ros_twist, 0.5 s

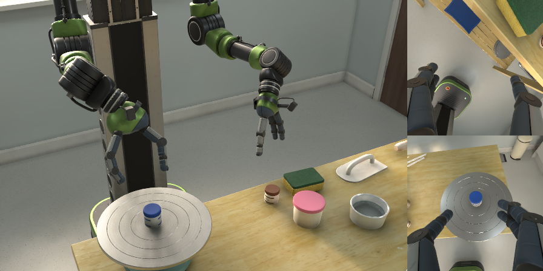R 739 -218 203, 66 0 -75, 0 -100 0, 82, tips 0 -50 146, 12 49 147, -12 49 147. L 566 226 44, 27 -4 -96, 55 -81 19, 126, tips 0 75 145, 12 -74 147, -12 -74 147. Camera 1533 -443 809, -76 36 -54, 43 90 -1

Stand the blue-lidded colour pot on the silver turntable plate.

right_twist: {linear: {x: -0.016, y: -0.001, z: 0.021}, angular: {x: 0.00, y: 0.00, z: 0.00}}
right_gripper: {position: 0.091}
right_thumb: {thumb_x: 0.000, thumb_y: 0.000, thumb_z: 0.000}
right_index: {index_x: 0.000, index_y: 0.000, index_z: -0.002}
right_middle: {middle_x: 0.000, middle_y: 0.000, middle_z: 0.000}
left_twist: {linear: {x: 0.000, y: 0.000, z: 0.000}, angular: {x: 0.00, y: 0.00, z: 0.00}}
left_gripper: {position: 0.126}
left_thumb: {thumb_x: 0.000, thumb_y: 0.000, thumb_z: 0.000}
left_index: {index_x: 0.000, index_y: 0.000, index_z: 0.000}
left_middle: {middle_x: 0.000, middle_y: 0.000, middle_z: 0.000}
